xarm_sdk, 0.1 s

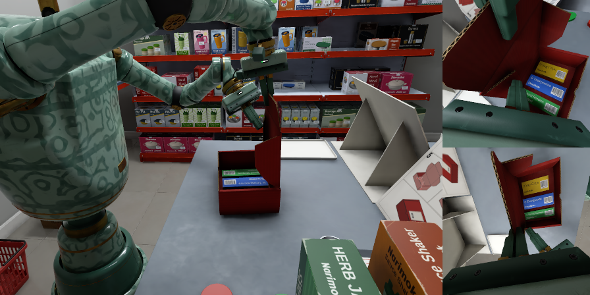R 566 24 1113, 17 0 -98, -98 1 -17, 2. L 547 73 1026, 49 -50 -71, -87 -30 -39, 0. Base. Camera 428 -683 1301, 1 91 -41, 100 -2 -3
right.set_servo_cartesian([566.0, 23.7, 1112.7, -170.0, 0.0, -90.5])
right.set_gripper_position(17)
left.set_servo_cartesian([547.2, 73.3, 1026.2, -151.1, -35.9, -89.1])
left.set_gripper_position(0)
base.move(0.0, 0.0, 0.0)

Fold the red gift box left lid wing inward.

right.set_servo_cartesian([566.4, 23.8, 1111.2, -169.9, 0.0, -90.6])
right.set_gripper_position(0)
left.set_servo_cartesian([547.8, 73.1, 1026.4, -150.9, -36.0, -89.2])
left.set_gripper_position(3)
base.move(0.0, -0.1, 0.0)
